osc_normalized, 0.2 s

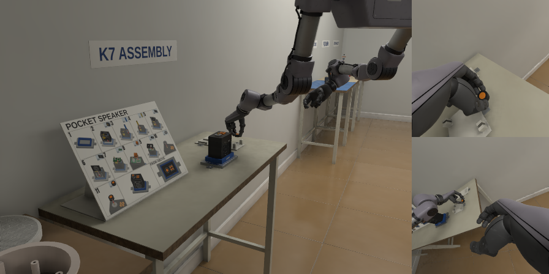R 475 -77 194, -66 63 -41, 75 48 -46, 43, tips 15 18 124, 23 76 126, 5 76 125, -11 40 66, -27 37 59. L 537 284 47, 9 -15 -98, -86 -52 0, 19, tips 15 -28 124, 22 -63 126, 5 -62 125, -11 -40 59, -27 -38 54. Base. Camera -999 869 491, 93 -26 -27, -27 -96 0

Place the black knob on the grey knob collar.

[0.000, 0.000, 0.000, 0.000, 0.000, 0.000, 0.10, 0.000, 0.000, 0.000, 0.000, 0.000, 0.000, 0.000, 0.000, 0.000, 0.000, 0.000, 0.000, 0.000, 0.000, 0.000, -0.133, 0.092, 0.200, 0.001, -0.001, 0.044, 0.91, 0.000, 0.000, 0.000, 0.000, 0.000, 0.000, 0.000, 0.000, 0.000, 0.000, 0.000, 0.000, 0.000, 0.000, 0.000, 0.000, 0.000, 0.000]
